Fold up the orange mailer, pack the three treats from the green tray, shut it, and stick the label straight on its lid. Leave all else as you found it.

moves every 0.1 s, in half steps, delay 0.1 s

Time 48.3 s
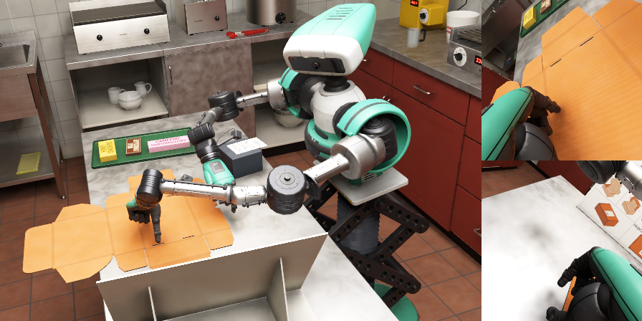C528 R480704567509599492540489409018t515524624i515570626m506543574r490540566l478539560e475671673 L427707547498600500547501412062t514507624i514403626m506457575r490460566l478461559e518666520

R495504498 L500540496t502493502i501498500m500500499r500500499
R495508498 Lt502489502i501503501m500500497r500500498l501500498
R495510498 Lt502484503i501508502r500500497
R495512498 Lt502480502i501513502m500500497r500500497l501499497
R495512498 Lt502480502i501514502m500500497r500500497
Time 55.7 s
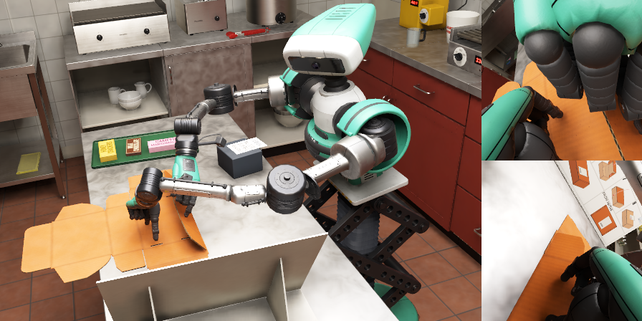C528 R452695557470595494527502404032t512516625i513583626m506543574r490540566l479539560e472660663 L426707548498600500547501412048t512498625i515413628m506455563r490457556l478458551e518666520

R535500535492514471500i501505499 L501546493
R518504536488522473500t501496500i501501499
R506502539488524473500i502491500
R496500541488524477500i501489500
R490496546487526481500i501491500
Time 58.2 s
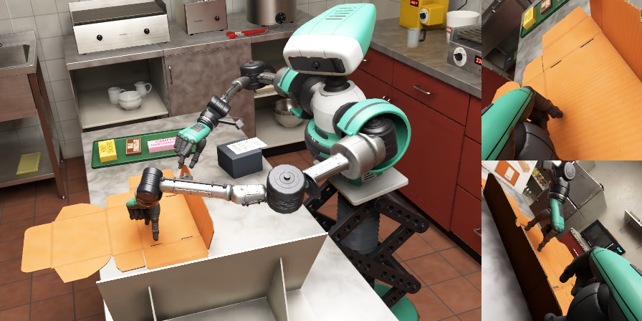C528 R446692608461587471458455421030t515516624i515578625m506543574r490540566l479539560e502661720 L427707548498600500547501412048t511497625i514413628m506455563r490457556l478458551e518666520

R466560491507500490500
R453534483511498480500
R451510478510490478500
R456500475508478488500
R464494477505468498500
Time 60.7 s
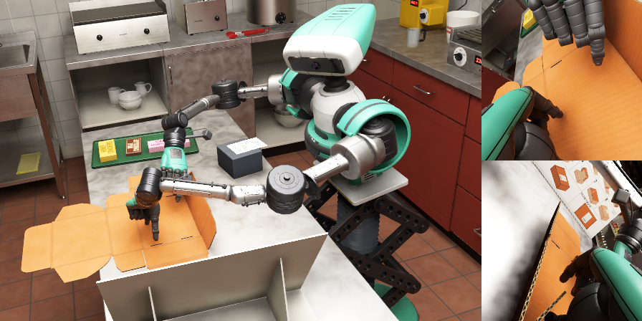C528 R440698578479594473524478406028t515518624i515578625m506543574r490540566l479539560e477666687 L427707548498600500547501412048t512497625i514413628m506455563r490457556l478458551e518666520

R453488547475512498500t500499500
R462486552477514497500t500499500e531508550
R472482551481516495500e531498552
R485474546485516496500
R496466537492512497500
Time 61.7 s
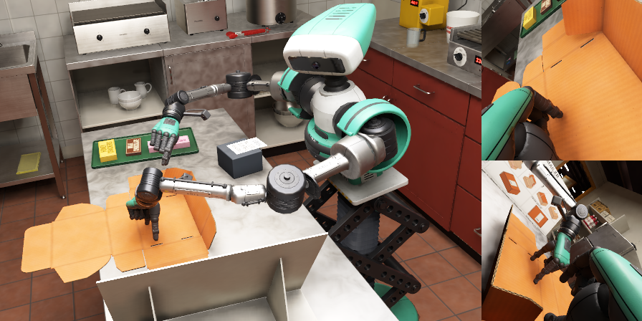C528 R432680597473585454506454411028t515517624i515577625m506543574r490540566l479539560e488664707 L427707548498600500547501412048t511497625i514413628m506455563r490457556l478458551e518666520

R449512507507532482500t500503500i500497500
R449512507507532482500t501513497i502487497m500500498r500501498l500500498
R449512507507530482500t500502500i500497500m500501500r500501500l501500500
R449512507508530483500t500508498i501491498m500500499r500500499l500500499e486480484
R448510510508532483500t499496501i499504501m500500501r500500501l500500501
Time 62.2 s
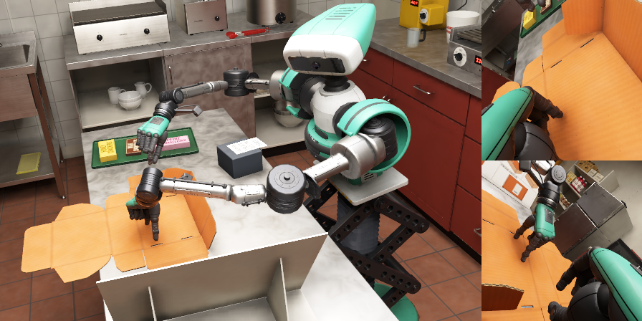C528 R421682600476591466475460412005t516532623i516562624m506543573r490540565l479539559e486661704 L427707548498600500547501412048t511497625i514413628m506455563r490457556l478458551e518666520

R448510510508532483500t500505499i500495499
R449514509507532482500t501513496i502488496m500500497r500500498l500500498
R450516506510530483500t500497501i499502501m500500501r500500501l500500501
R451518504512530484500l500500501
R452520499514528483500i498510503
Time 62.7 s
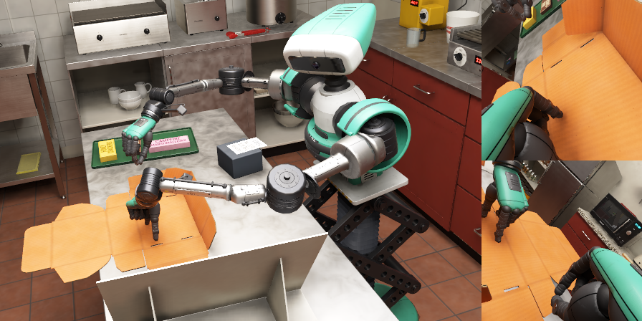C528 R409684604483596478446472421000t516539622i517554622m506543572r491540564l479539558e482657698 L427707548498600500547501412048t511497625i514413628m506455563r490457556l478458551e518666520

R453524497515528485500
R455526496517528484500
R455528496519528483500
R455528496519528483500
R455528496518528486500
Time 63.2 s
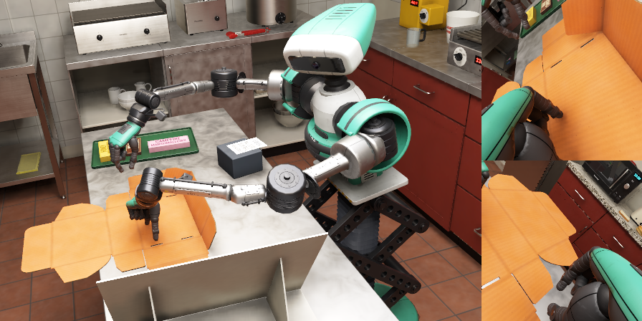C528 R399689605495600494424492436010t515529624i515564625m506543575r490540566l478539560e475654684 L427707548498600500547501412048t511497625i514413628m506455563r490457556l478458551e518666520

R456528495518526486500
R458532494517526484500
R464534494516522486500
R472538497510514493500
R481544497505508498500
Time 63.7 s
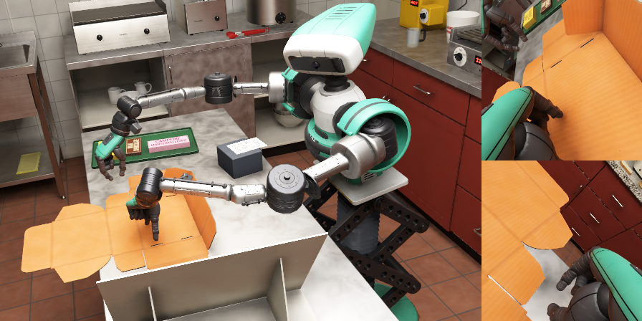C528 R390696605510599509411512456010t515529624i515564625m506543575r490540566l478539560e472652664 L427707548498600500547501412048t511497625i514413628m506455563r490457556l478458551e518666520

R488550499
R494542496
R495526498
hold
hold
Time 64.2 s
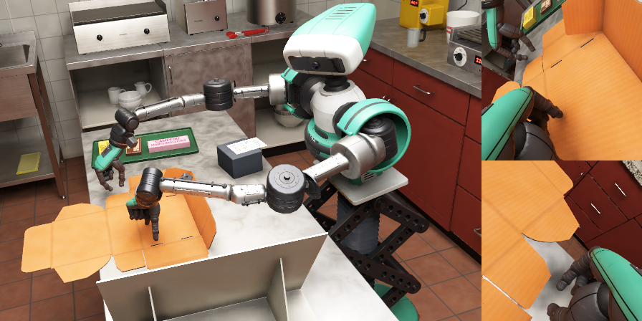C528 R388705605511599510410514459010t515529624i515564625m506543575r490540566l478539560e472656661 L427707548498600500547501412048t512497625i514413628m506455563r490457556l478458551e518666520

hold
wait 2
R492508497
R489510496
hold
hold
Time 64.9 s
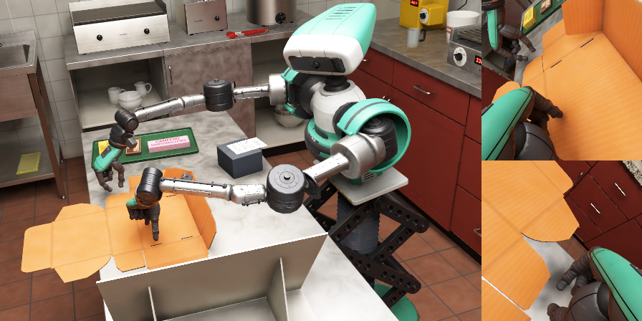C528 R388705605511599510410514459010t515529624i515564625m506543575r490540566l478539560e472656660 L427707548498600500547501412048t512497625i514413628m506455563r490457556l478458551e518666520

R494506496
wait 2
R495510498
R495514498
R495516498
R494514496
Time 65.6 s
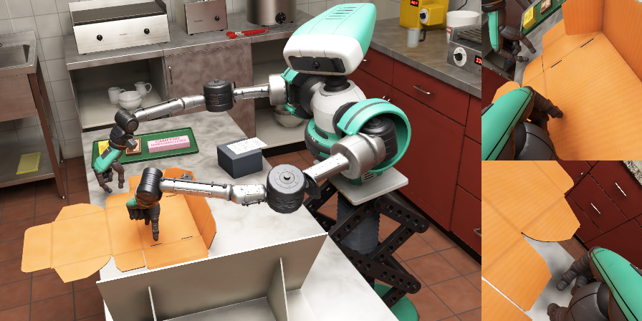C528 R388706605511599510410514459010t515529624i515564625m506543575r490540566l478539560e472657660 L427707548498600500547501412048t511497625i514413628m506455563r490457556l478458551e518666520

R495506498
Ri500502500
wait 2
Ri499502501
hold
R494506496
R495506493
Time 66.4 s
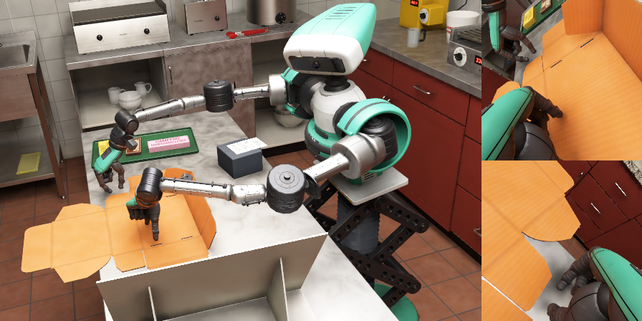C528 R388706605510599510410514459010t515529624i515564626m506543575r490540566l478539560e472657660 L427707548498600500547501412048t511497625i514412628m506455563r490457556l478458551e518666520

R495506489
R498508486
R499508487
R497508488
R497508488
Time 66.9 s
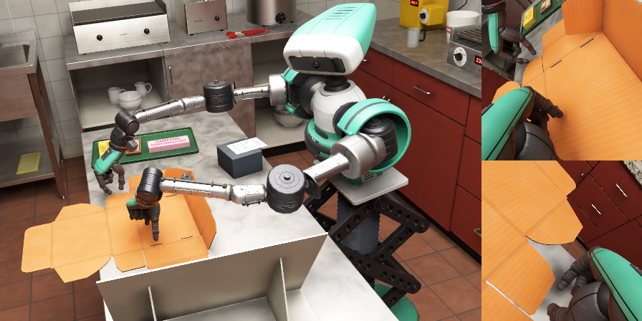C528 R388706603510599510410514459010t515529624i515565626m506543575r490540566l478539560e472657659 L427707548498600500547501412048t511497625i514412628m506455563r490457556l478458551e518666520

R498508486
R498510486i500501500
R498510486
R498510486
R495506498
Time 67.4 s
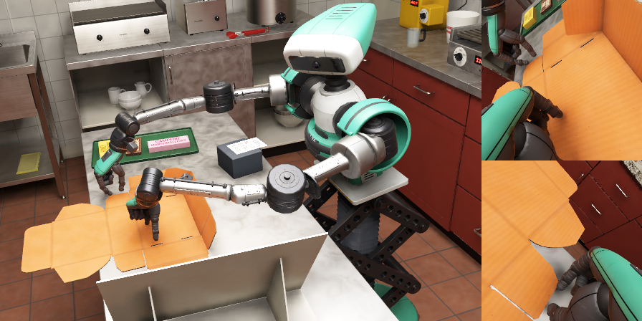C528 R389706601510599511409514460010t515529624i515565625m506543575r490540566l478539560e472657657 L427707548498600500547501412048t511497625i514412628m506455563r490457556l478458551e518666520

hold
hold
R494508496i500501500
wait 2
R497508493
R496508491500498500500
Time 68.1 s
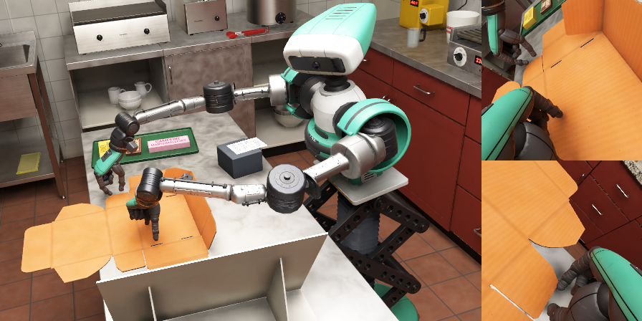C528 R389706602510599510410514459010t515529624i515565625m506543575r490540566l478539560e472657657 L427707548498600500547501412048t511497625i514412628m506455563r490457556l478458551e518666520

R499508492494496511500
R499506494488494523500
R500504496485494526500
R500504496483492527500
R500504496484492529500i500503500
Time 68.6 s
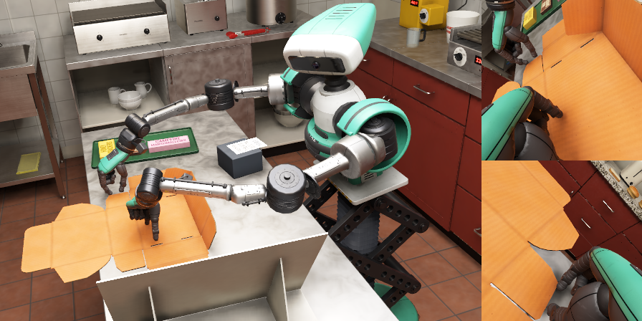C528 R389706602494600503410496456010t515529624i515564625m506543575r490540566l478539560e472659669 L427707548498600500547501412048t511497625i514412628m506455563r490457556l478458551e518666520

R502502495484492529500
R502504495484492529500
R499506494483494527500i500504501
R500508491487506519500
R500508489490518507500t499500500e502510504
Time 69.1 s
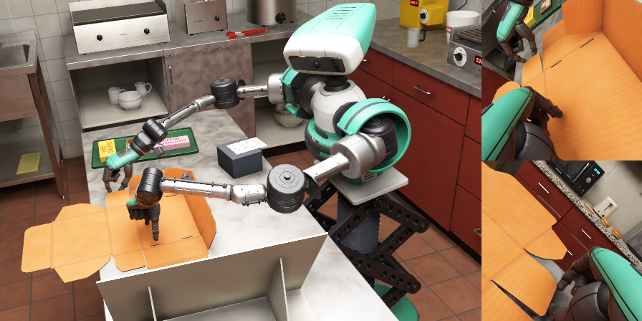C528 R389705602469594489417468455010t515529624i515564625m506543575r490540566l478539560e476663683 L427707548498600500547501412048t511497625i514412628m506455563r490457556l478458551e518666520

R496508486492524501500e499506492
R496508486493524499500i500503501
R497506488494522496500t502499500i500502501
R495504493494522492500i500499500
R494504496494520492500t506499501i500497500
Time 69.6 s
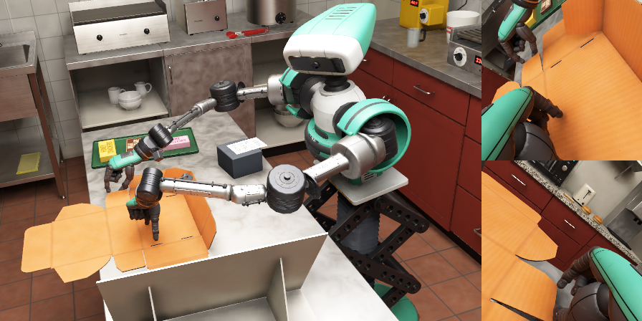C528 R390705601467594489410465475011t510530624i515567626m506543575r490540566l478539560e476665682 L427707548498600500547501412048t511497625i514412628m506455563r490457556l478458551e518666520

R493500494494518492500t508496501i500501500
R492490491494510501500t508493501i499504500
R490478487491500510500t509492500i500504499
R495476485487488515500t510493500
R500474480484478514500t510495500
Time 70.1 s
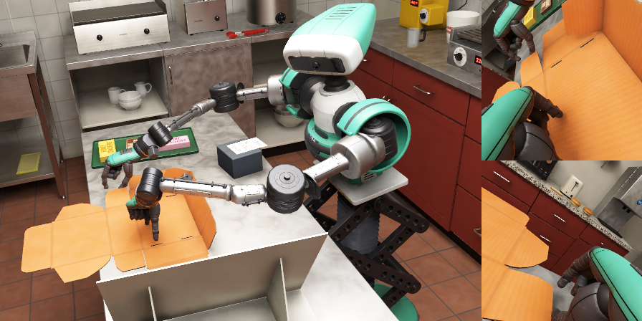C528 R388702601465592486409463485018t511524624i515569625m506543575r490540566l478539560e475666681 L427707548498600500547501412048t511497625i514412628m506455563r490457556l478458551e518666520

R503478477484470507500
R504482470486466504500t510497501
R503484468490464502500e500482511
R503486468493464503500t505499501
R503486466498464505500t499501500i500499500
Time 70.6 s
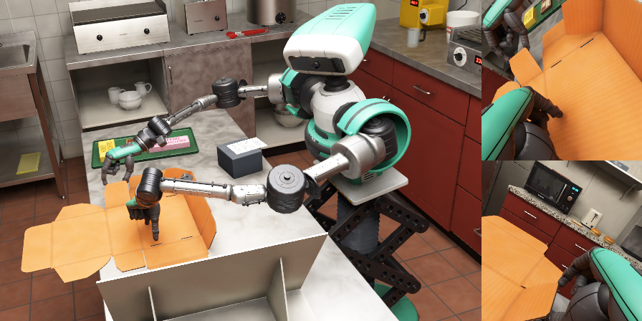C528 R391695594467588465418455464022t521520625i515570625m506543575r490540566l478539560e477664687 L427707548498600500547501412048t511497625i514412628m506455563r490457556l478458551e518666520

R505490461502464505500t495509499i500493499m500500498r500500498l501500498
R504494459507464506500t495509498i501493499m500500497r500500497
R503496457511466504500t498510498i501493499m500500497l501500497
R504498455511466506500t500509498i501494499m500500497r500500497
R507500451511466506500t499496501i499506501m500500502r500500502l500500502
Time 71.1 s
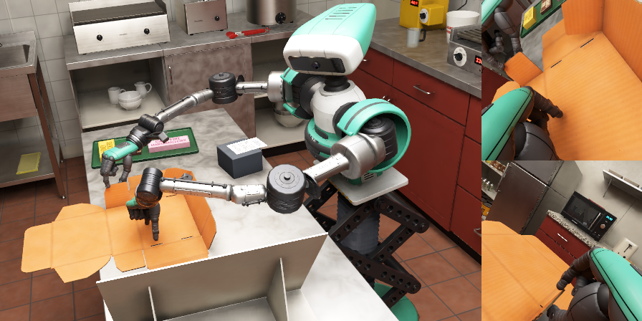C528 R394692584474588460437454438011t516528623i516563624m506543572r491540564l479539557e475658683 L427707547498600500547501412048t511497625i514412628m506455563r490457556l478458551e518666520

R507508447511466506500m500500502l500500502 Lt504493501i501501500
R507518442512468503500t500492502r500500502
R507532442510476502500m500500501r499500501l500500501e493516444
R506542445504486500500t501497501e496514451
R506554454
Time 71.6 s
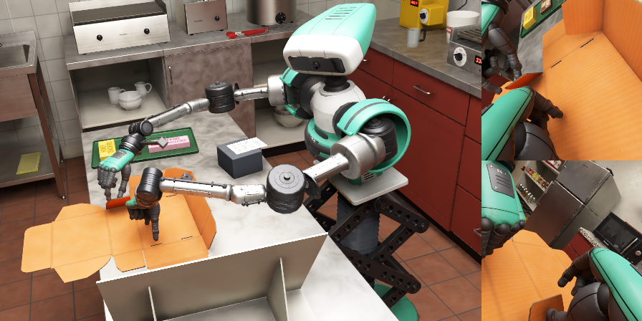C528 R397695570481591463457458420020t514521625i515570625m506543573r490540566l479539559e472662669 L427707548498600500547501412048t512497625i514413628m506455563r490457556l478458551e518666520

R504558463500498500500t501500500
R500540480t502501499 Lt504491501i501502500
R495516493t502501499
R491496508t502501500
R484472522
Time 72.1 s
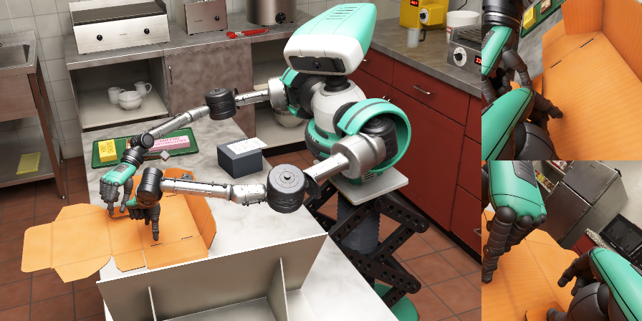C528 R399702565481591463459458419019t514523624i515570625m506543574r490540566l479539560e473665663 L427707548498600500547501412048t511498625i514413628m506455563r490457556l478458551e518666520

R479456537
R480458544t501496500i500504500
R481460541502498499500t500490500i500509500
R483458531505496498500i500510500
R487452519510490493500t499494500e497466488
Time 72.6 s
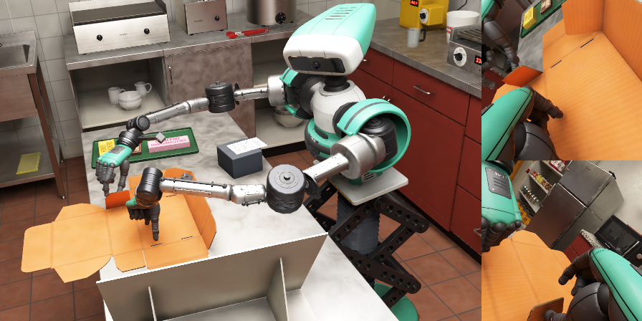C528 R396690575481591463460459418027t516517625i515576625m506543574r490540566l479539560e473662670 L426707548498600500547501412048t512498625i514413628m506455563r490457556l478458551e518666520

R491452510514486492500e494460472
R495470502509488496500e496472476
R495494498e498490490
Re499498498
hold
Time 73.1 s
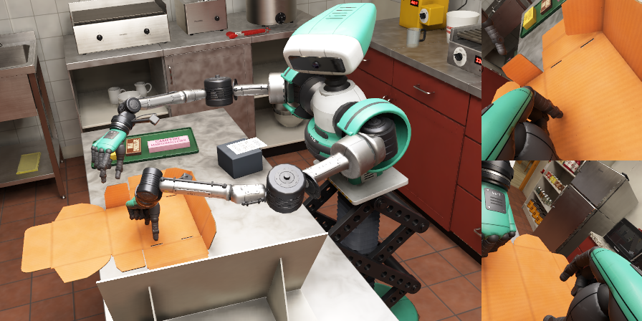C528 R395681578487594468465465413033t515514625i515581625m506543574r490540566l479539560e472655666 L427707548498600500547501412048t512498625i514413628m506455563r490457556l478458551e518666520

hold
R516508493507490497500t500498500i500501500 L501514493499500498500
R540512487515478495500t500492500i500507500 L504482489501500502500
R552514484520472496500t500490500i500510500 L515446480505494502500
R558508483519470498500 L533416470511488504500t501492499i500502500
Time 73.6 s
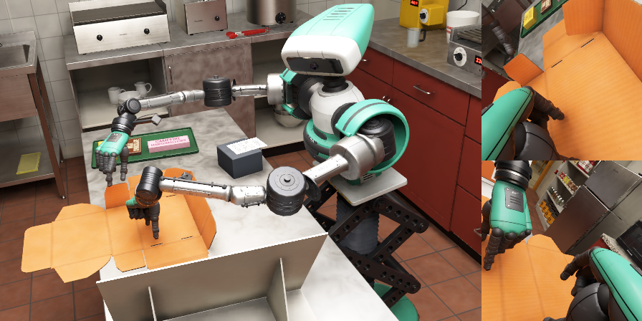C528 R400684577492596474473472408040t515509625i515584625m506543574r490540566l479539560e472655666 L427705546498600500548501412038t515490626i515418629m506455563r490457556l478458551e519666518

R562506486519470498500 L548412466513484505500t501482497i501512499r499500501
R550508489514478498500t500498500 L545436474513484505500t500511498i500482497m500501511r500503510l501503509e550494441
R524508494507488497500 L522472486t499511499i499483497r500503510
Lt499508499i499487496
L497504503t500497499i500496497l500500502
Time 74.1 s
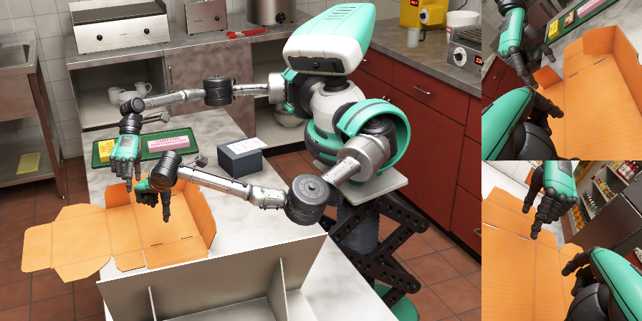C528 R412685574497599484491484402049t515503625i515590625m506543574r490540566l479539560e472653663 L436689540494599508557510418043t515492625i515412628m506457573r490460565l479461559e529664505

R499502503 Lt500494500
Lt500495500i500503499
Li500510500
Lt500496500i500505500
R500500500 L500500500t501483498i501516499m500500498r500500498l500500498
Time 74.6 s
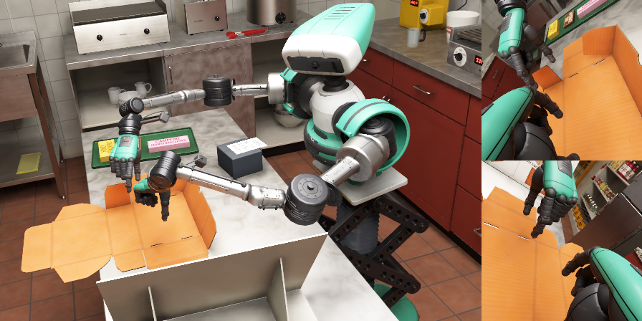C528 R412685574498599484491484402049t515503625i515590625m506543574r490540566l479539560e472653663 L435689541494600508557510418033t515485624i515417626m506456574r490460566l479461560e529664505

Lt500500501i500502500m500500501r500500501l501500500
L500498500t500496499i500507499m499500500r500499500
R507498501503498501500 L504492500500498500500t499509500i499497500m500500501r500500501l500500501
R518498501504494500500 L512484501503494501500t500505500
R533504496511486500500 L534472492507486506500
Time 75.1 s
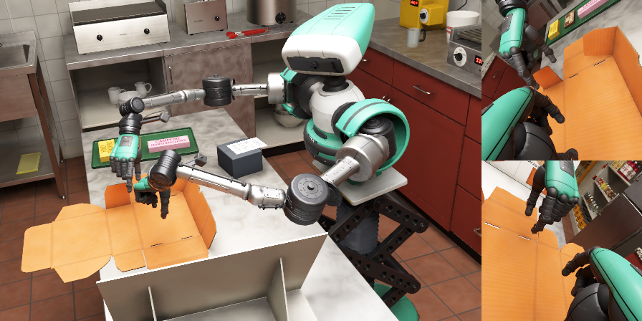C528 R412685574497599485492485401049t515503625i515590625m506543574r490540566l479539560e472653663 L436687541494599508557510419025t515481624i515424625m506456574r490460566l479461560e529663505

R544514490514478498500 L555466480510478509500
R546526486514476498500 L568472477511472510500
R540538487513478499500 L572482479511470510500
R529552492508482499500 L572490484509470511500
R521562493506484499500 L571494487509470511500
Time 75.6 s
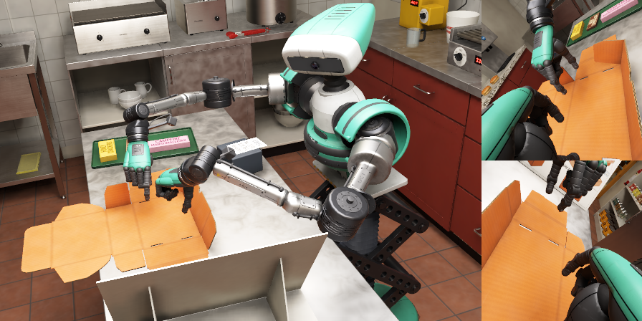C528 R423691572500600496510496401049t515503625i515590625m506543574r490540566l479539560e472653660 L451681537483598514573522435030t515484624i515422625m506456574r490460566l478461560e548666492

R516566493504486500500 L567500488507470512500e606486467
R515562494504488500500 L561506491506472515500e602478475
R509538496503492501500 L554516494500476520500
R504514498 L547526497491482524500
L540528502487484525500
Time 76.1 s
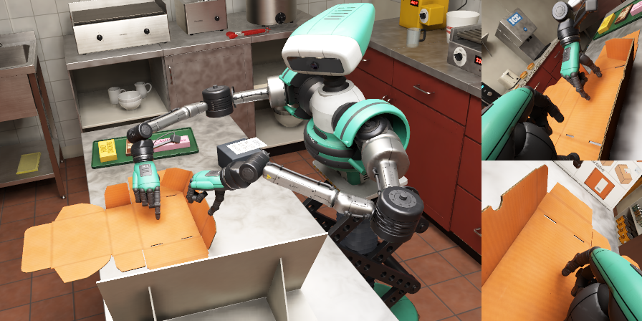C528 R426705571500600500521500402049t515503625i515590625m506543574r490540566l479539560e472660657 L466683534465593510582536456030t515484624i515422625m506456574r490460566l478461560e575663484

L537528504489484525500
L523518503494490516500
L509508500
L500502500
hold
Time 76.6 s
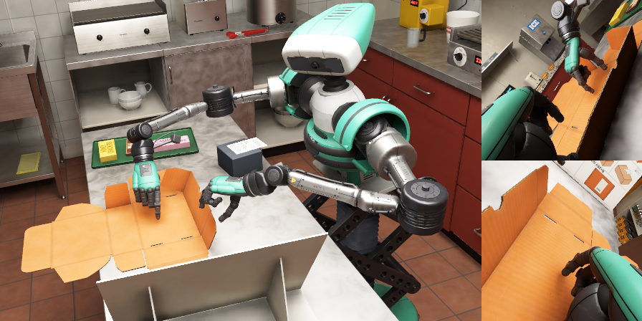C528 R426705571500600500521500402049t515503625i515590625m506543574r490540566l479539560e472660657 L472687534451587501580545461030t515484624i515422625m506456574r490460566l478461560e589659484

hold
hold
R501498502
R503496503
R505494502 L501498497
hold
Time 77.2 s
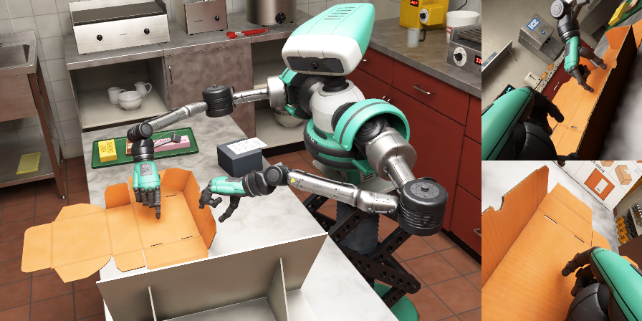C528 R426705571500600500520500402049t515503625i515590625m506543574r490540566l479539560e472660657 L472687534452588501580545460030t515484624i515422625m506456574r490460566l478461560e589659483

R503498501
hold
hold
R500502500
R500506500
R500510500
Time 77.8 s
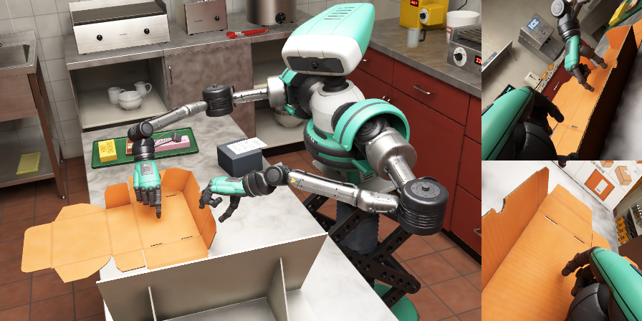C528 R427705571500600500520500402049t515503625i515590625m506543574r490540566l479539560e472660658 L472687534452588501580545460030t515484624i515422625m506456574r490460566l478461560e589658483

R500514500
R502514499
R502514499
R501518502
R501522502
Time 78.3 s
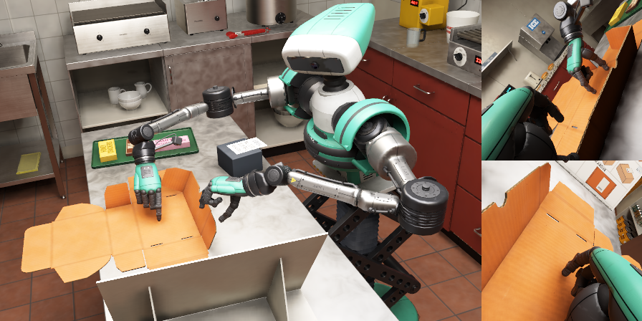C528 R427707571500600500520500402050t515502624i515590625m506543574r490540566l479539560e472661658 L472687534452588501580545460030t515484624i515422625m506456574r490460566l478461560e589658483

R501528502
R499530503t501502500
R499532503 L496502500
Rt501503500i500502500
L496502500500500500500
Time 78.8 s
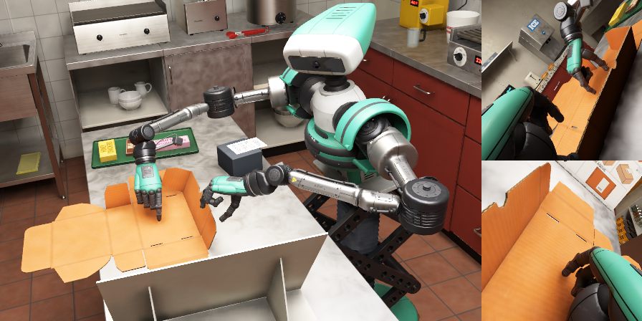C528 R427707571499600499520499402050t514501624i515590625m506543574r490540566l479539560e472661658 L473687534452587501580545460030t515484624i515422625m506456574r490460566l478461560e589658484

Ri500502501
Rt502504501
Ri501502501 L497504497499500503500
R498536501t502504501 L497516497497500512500
Rt502504501i501503500 L497532499493500518500
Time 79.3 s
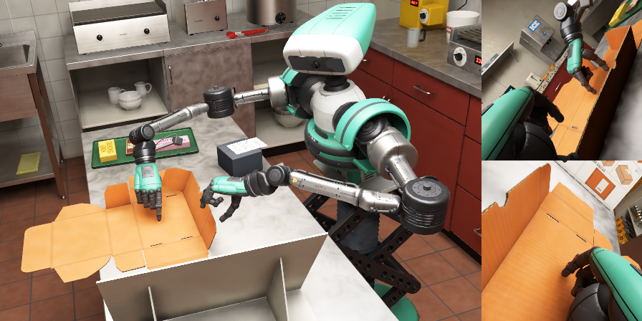C528 R427707571499600499520499402050t515502624i515590626m506543574r490540566l479539560e472661658 L473687534450586500579546460030t515484624i515422625m506456574r490460566l478461560e589658484

Rt500506501i501500500 L492546497
Rt500511501i500495500m500500498r500501498l500500498 L481556491498500501500
Rt501516500i501489500m500500497r500500497 L472564486498500496500
Rt501518500i501487500m500500497l501500497 L469560483499500492500
R499536503t501517500i501489500m500500497r500500497 L460536483505498481500
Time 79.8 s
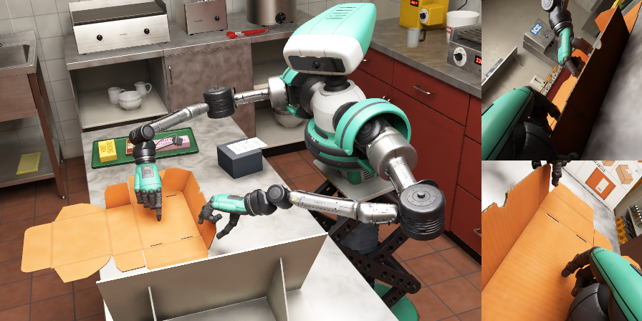C528 R427707571499600499520499402050t515501624i515589626m506543571r490540564l478539558e472661657 L469701532445583497577549458030t515484624i515422625m506456574r490460566l478461560e588662484

Rt501514500i501490500m500500497r500500497l501501497 L452510486508502473500
Rt501509500i501493500m500500497 L451498493503514477500
Rt501505500i501496500m500500497r500500497l500500498 L455498498497524484500
Rt501503501i501497501r500501498l500500498 L460496502494532492500
Rt501501501i501499501m500501499 L461492506492536497500m500500504
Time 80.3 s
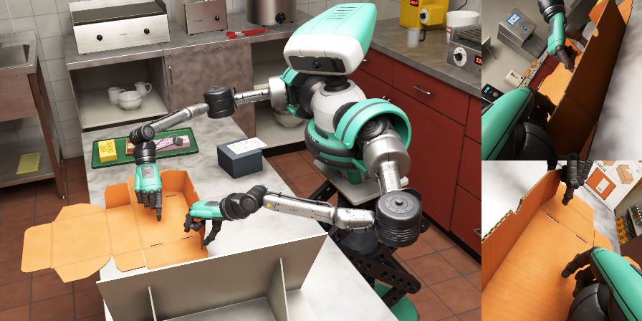C528 R427707571499600499520500402044t514506624i514587625m506543567r490540560l479540554e472661657 L460702530460592503579536450030t515484624i515422625m506457571r490460566l478461560e576666484

Rt501500501i501500501m500501501r500501501l500500501 L464490512493536499500m500499505
Rt501499500i501501500m500500503r500500502 L463486514494536501500m500500501e450506511
Rt501498500m500500503r500500503l500500503 L462484523496536502500
Rm500500503 L462484532496536502500t499497500m500500499
Ri500501500m500500503r500500502l501500502 L465490544496534502500
